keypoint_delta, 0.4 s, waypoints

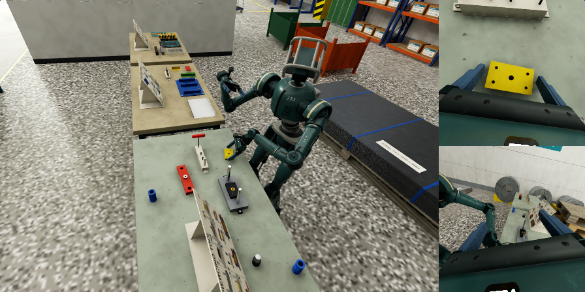R 138 629 1218, 39 7 -92, -83 -41 -38, 110. L 125 1001 1114, -65 76 -2, -2 0 100, 110. Base. Camera 1024, 4 65 76, 100 -6 0

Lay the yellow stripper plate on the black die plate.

R500500500 L500504500 B500500500
